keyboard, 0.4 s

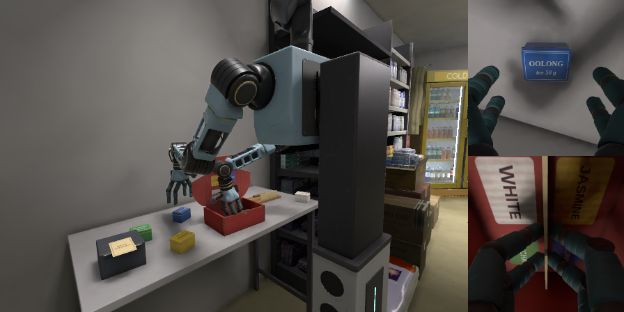R -10 364 909, 20 97 15, -61 0 79, 0, tips 19 -8 131, 19 7 131, -19 7 131, -19 -7 131. L -254 290 953, -3 100 2, -42 0 -91, 95, tips 19 56 131, 19 -56 131, -19 -56 131, -19 56 131. Base. Camera 398, 0 11 99, 100 3 0

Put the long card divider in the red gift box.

R> z25 thumb 0 -15 1 index 0 17 2 middle 0 17 2 ring 0 -17 2
